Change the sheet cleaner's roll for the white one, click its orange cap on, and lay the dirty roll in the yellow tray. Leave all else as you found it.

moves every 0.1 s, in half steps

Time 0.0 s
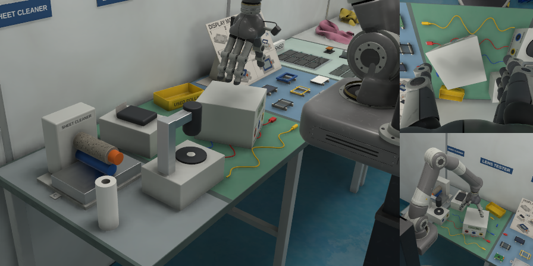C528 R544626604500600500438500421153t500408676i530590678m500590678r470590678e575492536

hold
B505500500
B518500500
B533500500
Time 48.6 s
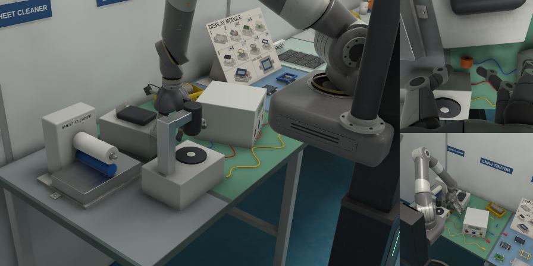C528 R489672566500600500560500580057t500456675i530622659m500537677r470623658e511523511

hold
hold
R500520500m500501500
R500540500t500500501
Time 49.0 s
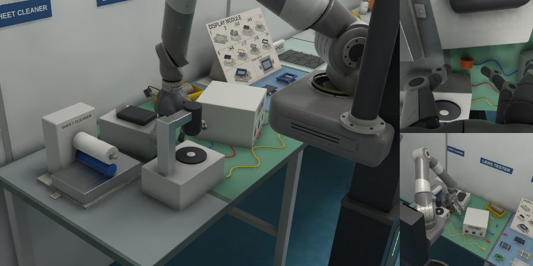C528 R489675566500600500560500580067t500454676i530625657m500544678r470625657e510524512

R500540502t500507500i500498502m500489499r500497502
R500530502t500503500i500500501m500497500r500499500e485524506
R502522500r500501499
R502520500t500510498i500496503m500488498r500498502
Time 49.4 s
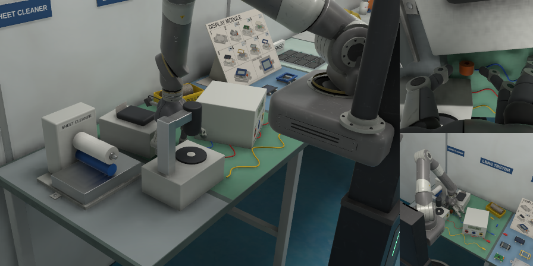C528 R489681566500600500560500580060t500457676i530624657m500540678r470624657e507530514

R500516500t500503500i500499500m500497500r500501499
R500514500t500505500i500502498m500496500
R500510500t500504501m500497501r500502498
Rm500497501
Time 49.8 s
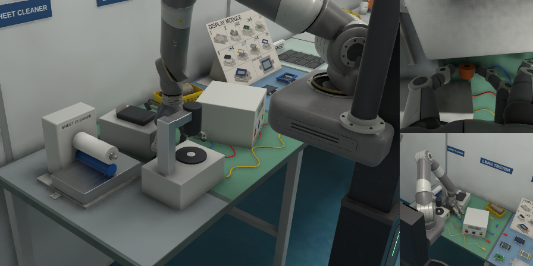C528 R489684566500600500560500580046t500464676i530621660m500533678r470624657e505532515

Rt500504500m500496500
R500498500t500505500m500496500
Rt500505500m500495500
Rt500505500
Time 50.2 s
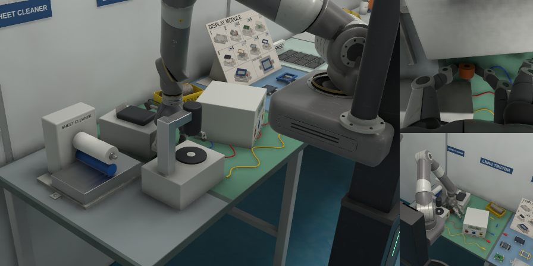C528 R489684566500600500560500580036t500469676i530622660m500528678r470624657e506532515

Rt500505500m500496500
Rt500505500m500495500
Rt500504499m500493498r500500501
Rt500515495i500499500m500477491r500496503
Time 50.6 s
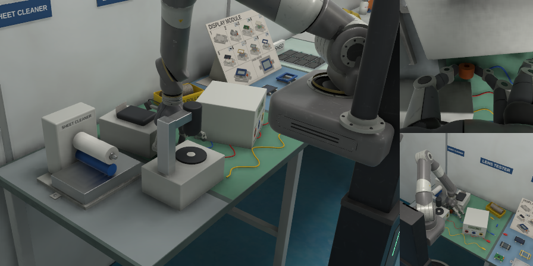C528 R489684566500600500560500580031t500472676i530622660m500526678r470625657e506532515

R500496500t500525490i500496503m500462482r500493506
R500476500t500528488i500493506m500458479r500493506
R498452498t500528488i500494505r500492506
R489428489i500495503r500492506
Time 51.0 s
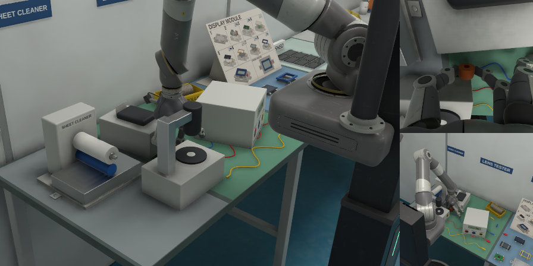C528 R488677566500600500560500580027t500474675i530612667m500524677r470616664e508528513

R475412477i500496503r500492506
R456414455i500498501r500492505
R444426434i500501499r500492505
R441444417r500492505
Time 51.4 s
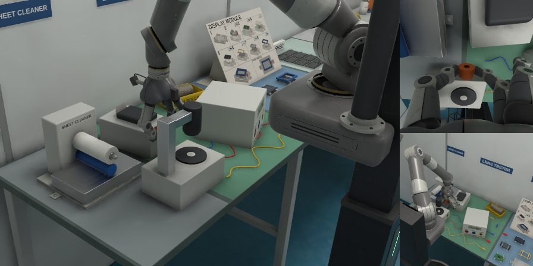C528 R478659554500600500560500580027t500474675i530608670m500524677r470606670e516518500

R444462402i500497502r500492505
R447472396i500495503r500492504e523504425
R449476394
R449478394500502500500
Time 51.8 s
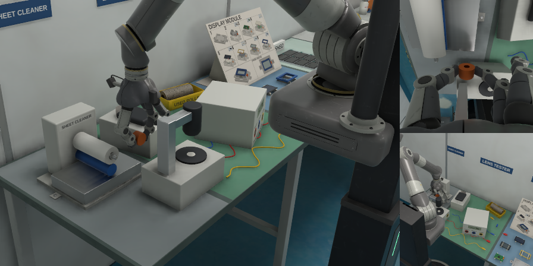C528 R467652531500600501561499579027t500474675i530604673m500524677r470597675e522518484

R453486399i500498501r500497501
R466512424
R480538452
R486542482i500498501
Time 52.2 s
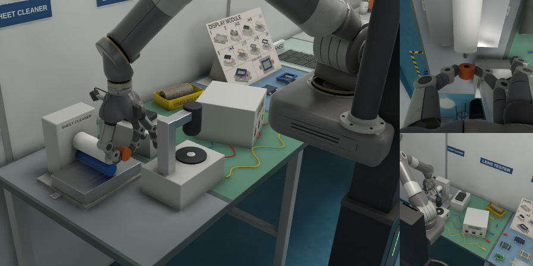C528 R460656516501600501561499579027t500474675i530602673m500524677r470595676e523523474

R492534499
R499518504
R500506502i500498501
hold
hold
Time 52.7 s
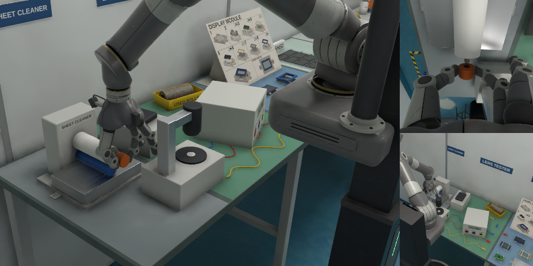C528 R459660517500600501561499579027t500474675i530600675m500524677r470595676e521526474

hold
R493500505
R487502510
R485502512
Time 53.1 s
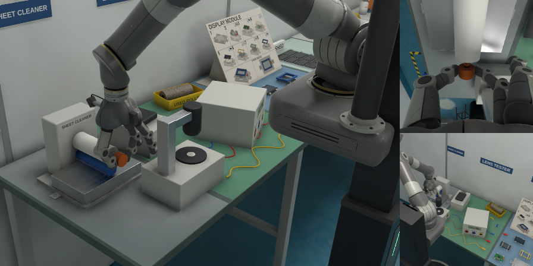C528 R457660518500600501561499579027t500474675i530600675m500524677r470595676e520527475

R485500512
R485498512
R485500512
R485500512
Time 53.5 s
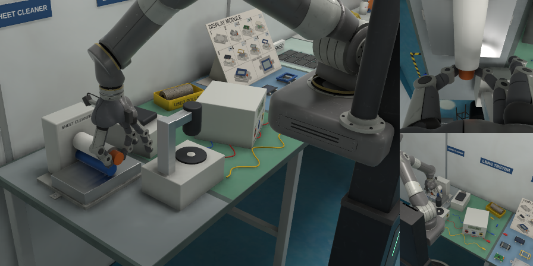C528 R454660520501600500561499579027t500474675i530600675m500524677r470595676e517529477

R485498512
R480498517
R476498517500500502500
R480496517
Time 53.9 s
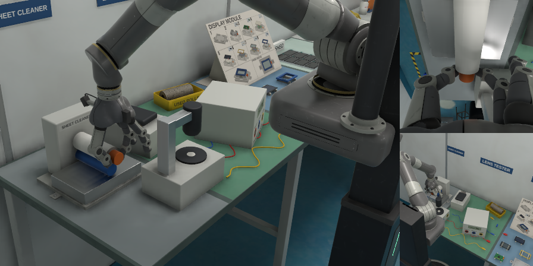C528 R453661521501600500561499579026t500475674i530600675m500524677r470595676e516530478

hold
hold
R489494509
R497492504
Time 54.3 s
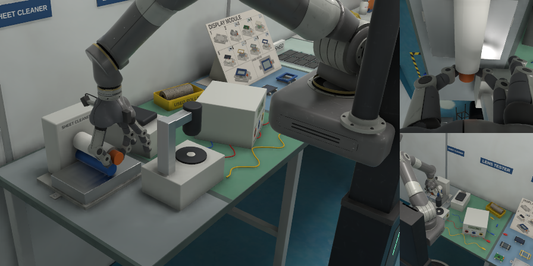C528 R453661521501600500561500579026t500475675i530600675m500524677r470595676e516530478

R500494500
R504494498e507496491
R506494499e505498493
R504494500
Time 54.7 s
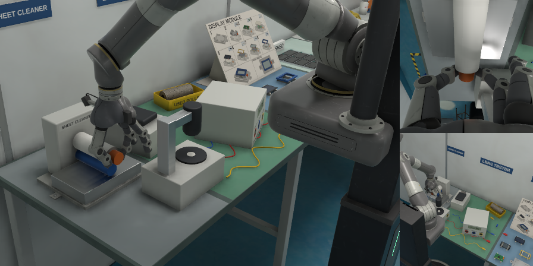C528 R454661521500600500561500579026t500475675i530600675m500524677r470595676e517529477

hold
hold
R502494502t500514495m500478492
R500494502t500499500m500499500
R500494502t500499500m500501500
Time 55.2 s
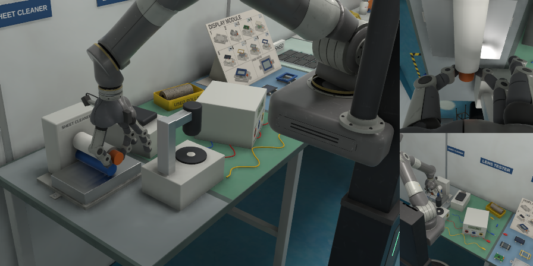C528 R454661521500600500561500579028t500474675i530600675m500525678r470595676e517529477

R500492500t500498500m500502500
R500476500t500498499m500503499
R500456500t500492500i500507496m500507500r500508496
R500442500t500483500i500515491m500515500r500516491
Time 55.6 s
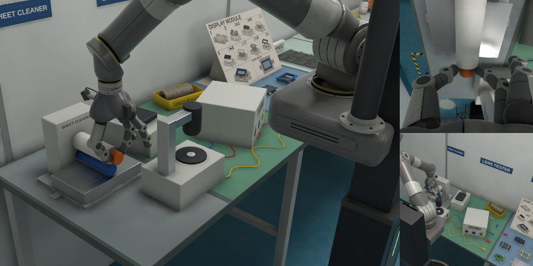C528 R453655521500600500561500579036t500470675i530601674m500529677r470596675e519526477

R500434500t500486501i500519487m500513501r500517491
R500424500i500516488m500508500r500516490
R500418500i500510492r500513490
R502432500t500499500r500511491
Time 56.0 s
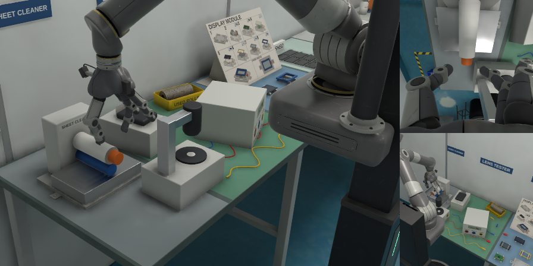C528 R453639521499600500561500579062t500457676i530618663m500541678r470616664e526517478

R500454500i500508493
R498478500i500505496r500505496
hold
hold
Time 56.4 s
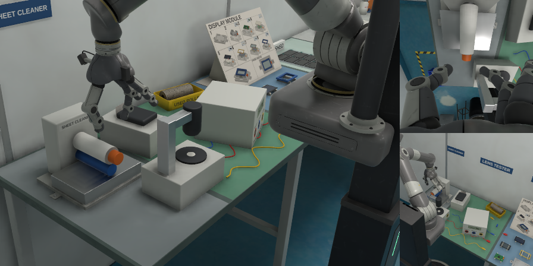C528 R453632521500600500561500579062t500456676i530624657m500541678r470624657e528514478

hold
hold
hold
hold
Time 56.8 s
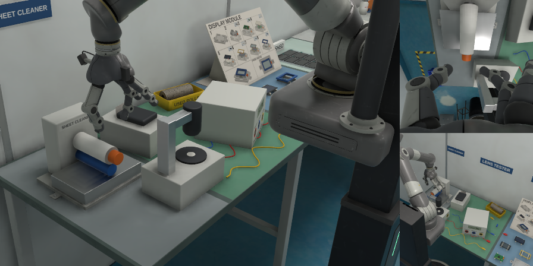C528 R453633521500600500561500579062t500456676i530625657m500541678r470624657e528515478

hold
hold
hold
hold
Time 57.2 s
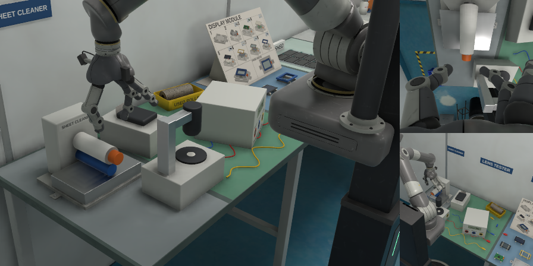C528 R453633521500600500561500579062t500456676i530625657m500541678r470624657e528515478

done
